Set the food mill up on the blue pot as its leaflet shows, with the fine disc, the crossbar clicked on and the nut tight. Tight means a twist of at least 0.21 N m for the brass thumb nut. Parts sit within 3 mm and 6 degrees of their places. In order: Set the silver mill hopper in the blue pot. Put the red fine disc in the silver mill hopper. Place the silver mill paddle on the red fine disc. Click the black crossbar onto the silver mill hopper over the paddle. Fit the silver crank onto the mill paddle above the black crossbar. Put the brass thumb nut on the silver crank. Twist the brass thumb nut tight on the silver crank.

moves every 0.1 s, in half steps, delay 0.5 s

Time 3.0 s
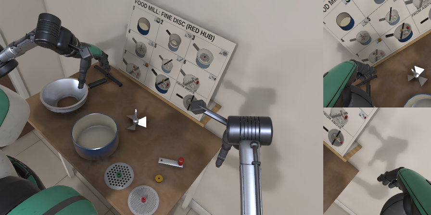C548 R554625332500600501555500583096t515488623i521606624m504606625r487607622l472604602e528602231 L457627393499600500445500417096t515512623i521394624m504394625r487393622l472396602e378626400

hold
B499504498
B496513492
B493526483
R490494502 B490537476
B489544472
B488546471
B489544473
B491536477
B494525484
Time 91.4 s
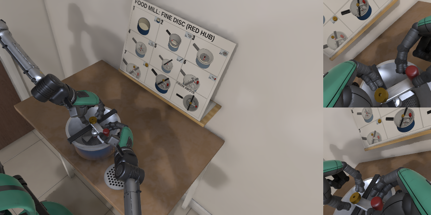C548 R468664367423541548553500585019t515529624i524563625m507563625r490541565l479539559e497634239 L453665379501600499447499415032t515477624i523430625m506430625r490460566l478461559e375584406

L498504498500472502500t500496500i500504500m501505500
R500498502 Lt500501500i500504500m501500500
L500500498500510500500t500495499i500502500m500502499
L500500498500528500500t501486496i499505498m499506497r500500498l501500498
R500500500 L500500500500564500500t502480494i499508497m499509496r500500497e466478515
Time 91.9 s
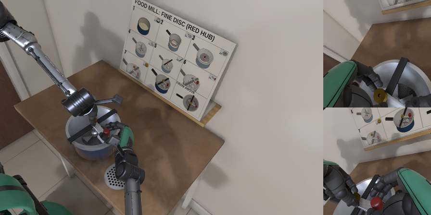C548 R468664367423541548553500585019t515529625i524563625m507563626r490541565l479539559e497634239 L453665379500600499533499406025t515473624i523433625m506434625r490460566l478461559e394588397

L500500500500596500500t501485496i499507498m500508497r500500497l501499497
L498498500500614500500i499507498r500500497
L498498500500618500500t501484495i499508498m500509497r500500497l501500498e406492547
L500498500500618498500t501482494i499510497m500510496r500500497l500500498e399500545
R502500502 L500498500500618498500t501479493i499511497m500511496r500500497l500500498e395504539
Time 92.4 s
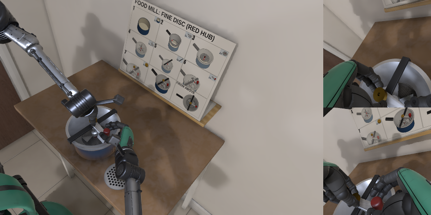C548 R468664367423541548553500585019t515529625i524563625m507563625r490541565l479539559e497635240 L453666379500600499516499401021t516470624i523434625m506435625r490460564l479461558e392587398

L500498500500614498500l500500498
L498500500500608500500r500499497l500499498
L498500502498596500500l500499498e442506510
L500500502498582500500
L500498500498574500500
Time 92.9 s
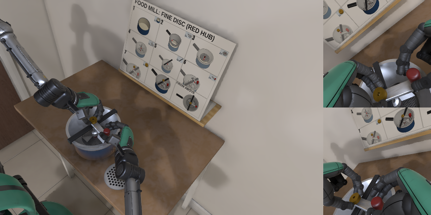C548 R468664367423541548553500585018t515529625i524563625m507562625r490541565l479539559e497635240 L453666379499600499424499435020t516470624i524435625m506436625r490460560l479460554e369585408

L502500500498572500500r500499499l500499499
L502500502498574498500e489568524
L500500502498576498500
L500500502500582498500r499499499
L500500500500594500500
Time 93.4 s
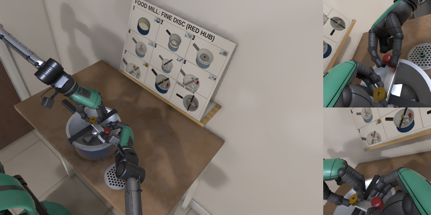C548 R468664367423541548553500585018t515529625i524563625m507562625r490541565l479539559e497635240 L453666379499600500401499511020t516470624i524435625m506436625r490459557l478459552e356588412

L500500498500606500500e566550498
L500500498498614500500
L502500498498618498500e597530479
R500500500 L502500498500618498500
L500500498500618500500e607504457
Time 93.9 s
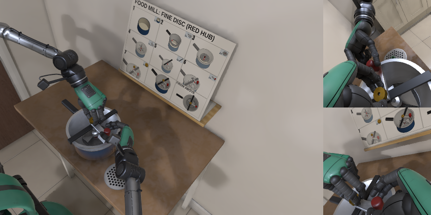C548 R468664367423541548553500585018t515530625i524563625m507562625r490541565l479539559e497635240 L453666379499600500431500572020t516470624i524435625m506436625r490458556l478458551e358604416

L500500498502620500500
R500498500 L500498498502608500500t500487496i499507498m500507497
L500498498502574500500t500497499i500502499m500502499
L500498500502538500500t500501500i500499500m500499500
Lt500501500i500498500m500498500
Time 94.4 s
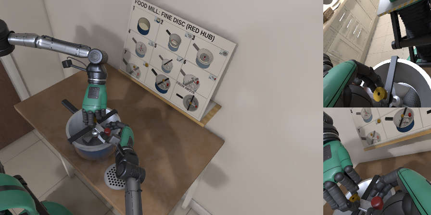C548 R468664368423541548553500585018t515530625i524563625m507562625r490541565l479539559e497635240 L453666379500600498525502597020t516470624i524435625m506436625r490457556l478458551e382611410

L498500500t499501500i500498500m500498500
R500500500i500499500m500499500 Lt499502500i500497500m500497500
Lt499503500i500497500m500496500
Lt500503500m500497500
Rt500502500i500499500m500499500 Lr500501501l500501501
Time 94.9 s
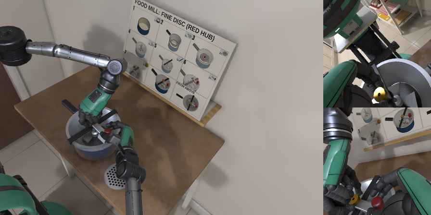C548 R468664368423541548553500585018t515530625i524563625m507562625r490541565l479539559e497635240 L454666379500600498573501568024t517472624i524434625m506434625r490457556l478458551e394612403

L500498502502478500500t500501500r501503503e490492508
L500496502502434500500t499501500i499500500r500501506l501502505
L498494502500396500500r500501504l501501503e424496546
Rt500501499 L496496502498380500500r500500503l501502504
L498496502498376500500r500499504l500501504e397488545
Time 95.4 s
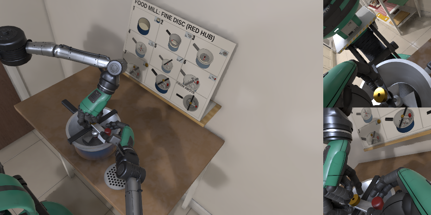C548 R468664368423541548553500585017t515530625i524562625m507562626r490541565l479539559e497635240 L453666379500600499573501568031t516476624i525430625m506430625r490458556l478458551e394612403

Rm500498499 L498498500498376500500r500499504
L498498498500378500500r500500502l500500503e397470525
L498498498500384498500r500500502
L500496498500392498500r500501501
L500498498498406498500e452436494
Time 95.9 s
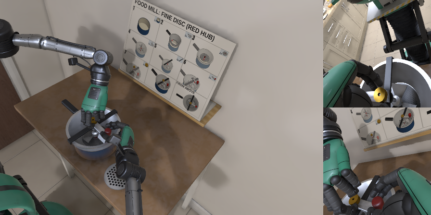C548 R468664368423541548553500585016t515531624i524561625m507562626r490541565l479539559e497635240 L453665379499600500499500600032t515477624i524430625m506430625r490460563l479461557e376610412

L500498498498418498500
L500498498500424498500e489416478
L498498496500428498500e501434478
L498498498500430500500e506476490
L500498498500430500500e510508502
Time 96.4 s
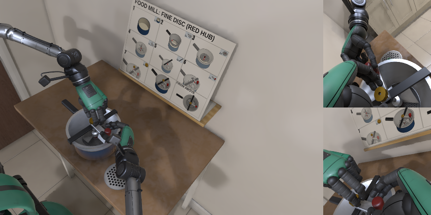C548 R468664368423541548553500585016t515530624i524561625m507561625r490541565l479539559e497635240 L453665379498600499417499556032t515477624i524430625m506430625r490460566l478461560e356599415

L502500500500422500500
L502500498500406500500
L502498498502392500500
L502498496502384502500e603480467
L502500498500378502500
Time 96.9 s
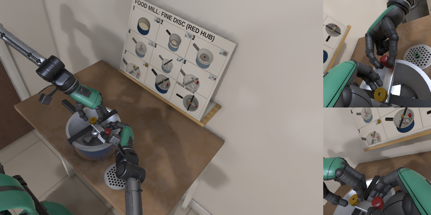C548 R468664368423541548553500585016t515530624i524561625m507561625r490541565l479539559e497635240 L453665379499600499400499495032t515477624i524430625m506430625r490460566l478461560e356589412

L502500498500376502500e612494452
L500502498500376502500
L500500498500378504500e592518453
L498500496500390504500t500496500i500503500m500504500
L498502496500424504500t500495500i500504500m500505500
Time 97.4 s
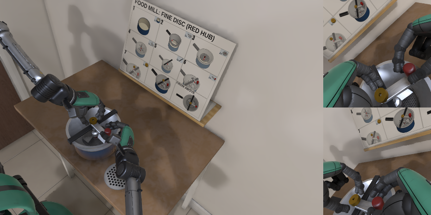C548 R468664368423541548553500585016t515530624i524561625m507561625r490541565l479539559e497635240 L453665379500600498444499417032t515477624i524430625m506430625r490460566l478461560e375586407

L498506498500462504500i500504500m500505500
L498504498500486502500t500496500i500504500m500505500
L498502498500500500500t500499500i500499500m500501500
L500500498500514500500t501491498i499503499m500504498r500500499l501499499
L500500500500536500500t502482494i499508497m499508496r500500497l501500497e484488507
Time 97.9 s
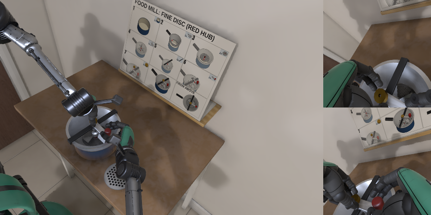C548 R468664368423541548553500585016t515530624i524561625m507561625r490541565l479539559e497635240 L453665379500600499535499406026t515474624i524433625m506433625r490460566l478461560e394590397

L500500500500570500500t502478493i499511497m499511496l501500497
L500498502500600500500t501480493m500510496r500500497l501500497e437472532
L498498502500616500500i498511497m500510496r500500497l501500497
L498498502500620498500t500480493r500500497e405484543
L498498500500620498500r500500497l500500498
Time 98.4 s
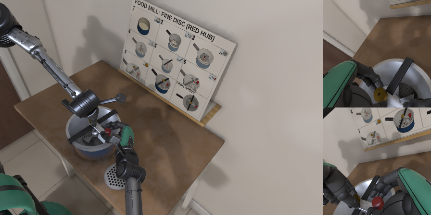C548 R468664368423541548553500585016t515530624i524561625m507561625r490541565l479539559e497635240 L453666378500600499530499405021t516471624i523434625m506435625r490460565l479461559e394590398

L498498502500618498500
L498500502500616500500r500499497l500499498e397518535
L498498502498610500500e417512519
L500498502498596498500e442502508
L500500502498582498500t499481494r499499499l500499499
